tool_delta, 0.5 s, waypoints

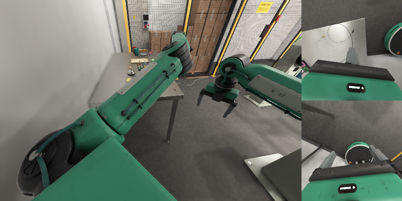R 291 341 347, 0 100 0, 77 0 -64, 110. L 175 308 736, 3 100 7, -21 7 -97, 0. Camera 1296, 0 64 77, 100 0 0

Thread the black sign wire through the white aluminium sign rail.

R500500500500500500500 L475528391495500572500
